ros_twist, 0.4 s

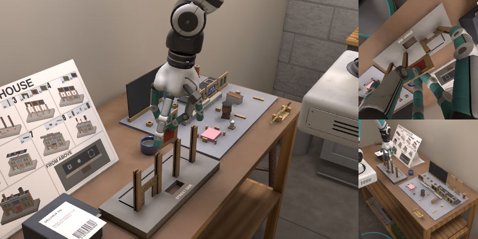R 442 245 199, 9 9 -99, 100 -1 9, 1, tips 0 -6 146, 89 -29 145, 6 8 147, -6 8 148, -89 -29 145. Base. Camera -16 952 690, 45 -74 -49, -84 -54 4

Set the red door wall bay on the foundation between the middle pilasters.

twist: {linear: {x: -0.001, y: -0.002, z: -0.015}, angular: {x: 0.00, y: 0.00, z: 0.00}}
gripper: {position: 0.000}
thumb: {thumb_x: 0.000, thumb_y: 0.000, thumb_z: 0.000}
index: {index_x: 0.000, index_y: 0.000, index_z: 0.000}
middle: {middle_x: 0.000, middle_y: 0.000, middle_z: 0.000}
ring: {ring_x: 0.000, ring_y: 0.000, ring_z: 0.000}
little: {little_x: 0.000, little_y: 0.000, little_z: 0.000}
cmd_vel: {linear: {x: 0.000, y: 0.000}, angular: {z: 0.000}}
